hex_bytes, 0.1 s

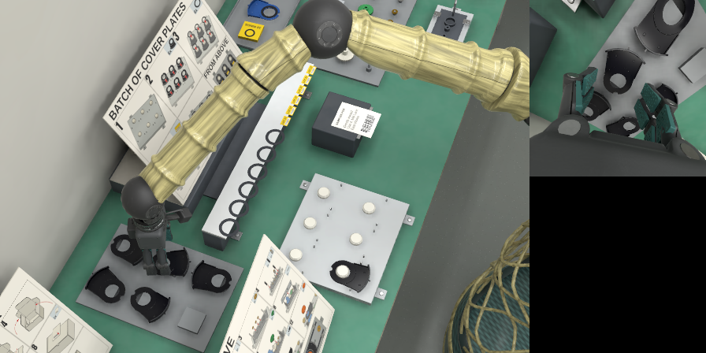R -297 1650 866, -1 100 -1, 1 -1 -100, 73. Base. Camera 1716, -3 84 54, 100 4 0

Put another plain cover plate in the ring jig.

8017FB870800800800599800800800
